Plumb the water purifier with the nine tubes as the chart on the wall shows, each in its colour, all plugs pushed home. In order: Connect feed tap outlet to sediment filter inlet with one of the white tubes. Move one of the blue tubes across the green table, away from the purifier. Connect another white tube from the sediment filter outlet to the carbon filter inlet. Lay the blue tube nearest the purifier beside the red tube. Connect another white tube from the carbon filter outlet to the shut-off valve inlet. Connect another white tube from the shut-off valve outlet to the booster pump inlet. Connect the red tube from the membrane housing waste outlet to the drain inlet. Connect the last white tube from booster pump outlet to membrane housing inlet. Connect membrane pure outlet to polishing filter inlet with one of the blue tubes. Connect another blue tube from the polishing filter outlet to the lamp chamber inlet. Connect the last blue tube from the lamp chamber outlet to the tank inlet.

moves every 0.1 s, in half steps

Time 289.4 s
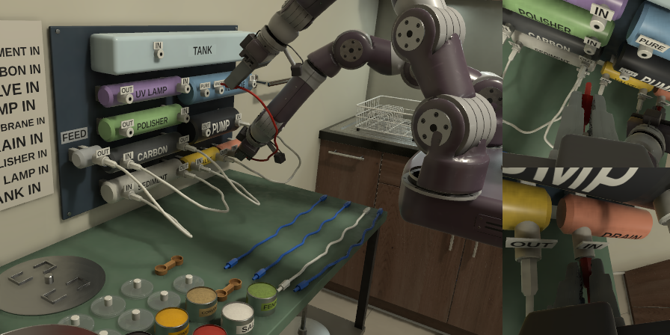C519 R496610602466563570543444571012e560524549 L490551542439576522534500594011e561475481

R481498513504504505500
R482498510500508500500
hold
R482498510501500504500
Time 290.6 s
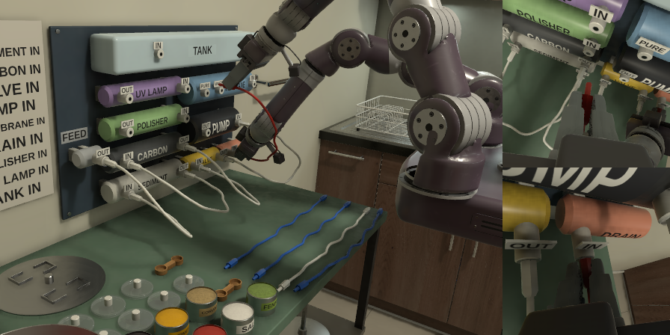C519 R496610602468563571544444570012e560523549 L489552543439576522534500594011e562475481

hold
R505498496500498500510
R505498496500498500509
hold
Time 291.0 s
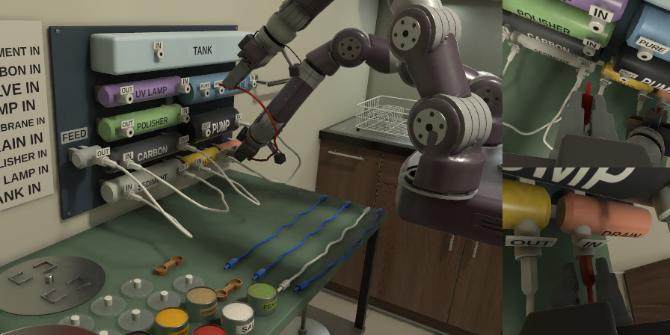C519 R497610602467563570543444570021e560523549 L489551543439576522534500594011e562475481

hold
R503494495 L498496501
R515470468499502503500 L484484503498504501500
R530444438495506504500 L472470505498506501500
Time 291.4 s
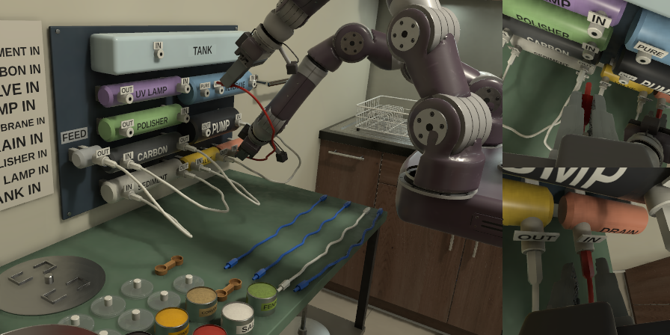C519 R499606597467563570544445571021e561520547 L486550544440577522535501594011e561475481

R541434419491508505500 L473468507498506501500
R546438416490510508500 L482474508
R551442418486514509500 L489482510501504502500
R555444423484516509500 L494488515501504502500
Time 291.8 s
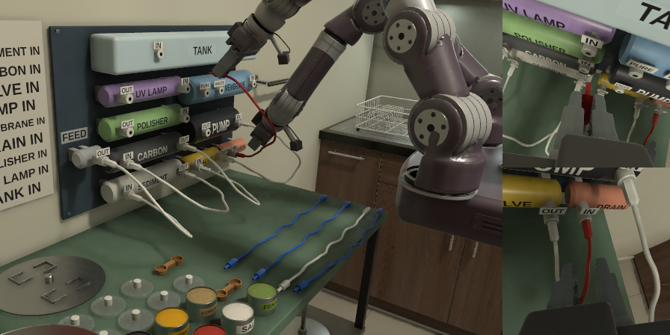C519 R508594580468567567553454571021e568503537 L482545546440577523538501592011e559476482

R561446442481518513500 L501494521499506503500
R568448465478520516500 L511500528499506503500
R575454503477522518500 L524508534499508503500
R578458538479520520500 L534512539499510504500
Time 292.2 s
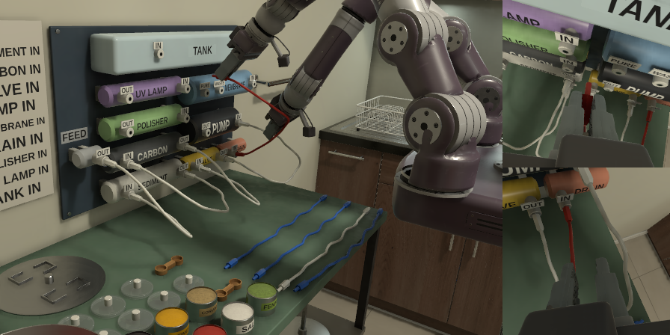C519 R519586581471573561570473566021e578490536 L484548554442577524542504590011e559478485

R572462560480518521500 L533516548499512504500
R562466574480518523500 L525522557499512503500
R551470584481516525500 L514528563497514503500
R541474586483514525500 L508528563497514503500
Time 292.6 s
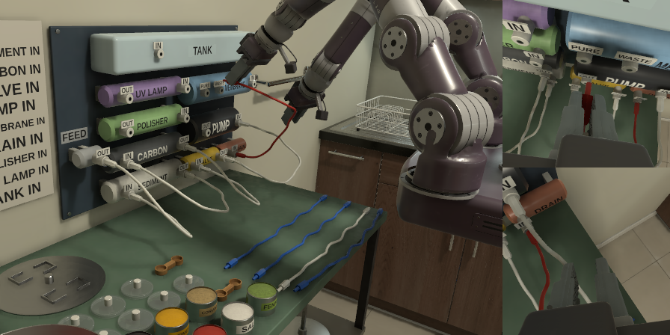C519 R530580595469576557581491558021e589483547 L489552564442577527549506587011e558483493

R526482555489508516500 L505518541499510503500
R509492520
hold
hold
